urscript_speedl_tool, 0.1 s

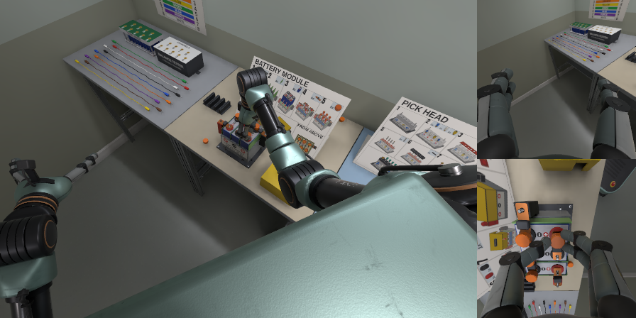R 38 638 499, 0 100 0, -57 0 -82, 14, tips 0 -17 145, 12 14 146, -12 16 146. L -445 452 263, -40 37 84, 91 25 32, 126, tips 0 75 145, 12 -74 147, -12 -74 147. Base. Camera 801, 0 86 52, 100 0 0

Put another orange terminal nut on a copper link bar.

speedl(in_tool([0.003, 0.001, 0.001, 0.00, 0.01, 2.07]), a=5) # right
rq_move(254) # right
set_thumb([0.000, 0.000, 0.000]) # right
set_index([0.000, 0.000, 0.000]) # right
set_middle([0.000, 0.000, 0.000]) # right
speedl(in_tool([0.000, 0.000, 0.000, 0.00, 0.00, 0.00]), a=5) # left
rq_move(0) # left
set_thumb([0.000, 0.000, 0.000]) # left
set_index([0.000, 0.000, 0.000]) # left
set_middle([0.000, 0.000, 0.000]) # left
set_base([0.000, 0.000, 0.00])
